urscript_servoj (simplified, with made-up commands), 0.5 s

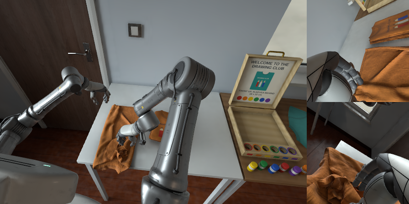R joints 120 37 -137 110 -137 -13 -119, 496 -50 77, 0 2 -100, 11 99 2, 33, tips 15 26 134, 25 75 135, 7 75 135, -11 75 131. L joints 53 41 -31 102 68 -81 1, 696 146 164, 0 0 -100, -60 80 0, 32, tips 15 -26 134, 25 -75 136, 6 -75 135, -11 -75 132. Torso joints 633. Base. Camera 25 -223 863, 71 7 -70, 13 -99 4
right: servoj([2.0928, 0.6515, -2.3894, 1.9243, -2.3960, -0.2203, -2.0797])
right: rq_move(175)
right: set_thumb([0.015, 0.026, 0.134])
right: set_index([0.025, 0.075, 0.135])
right: set_middle([0.007, 0.075, 0.135])
right: set_ring([-0.011, 0.075, 0.131])
left: servoj([0.9214, 0.7112, -0.5405, 1.7809, 1.1829, -1.4124, 0.0148])
left: rq_move(175)
left: set_thumb([0.015, -0.026, 0.134])
left: set_index([0.025, -0.075, 0.136])
left: set_middle([0.006, -0.075, 0.135])
left: set_ring([-0.011, -0.075, 0.132])
set_torso([0.633])
set_base([0.000, 0.000, 0.0000])

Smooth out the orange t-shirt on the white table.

right: servoj([1.9850, 0.6007, -2.3588, 1.8714, -2.4155, -0.1687, -2.1135])
right: set_middle([0.007, 0.075, 0.136])
left: servoj([0.9208, 0.7117, -0.5399, 1.7820, 1.1832, -1.4124, 0.0152])
left: set_middle([0.006, -0.074, 0.135])
set_base([0.000, 0.000, 0.0003])
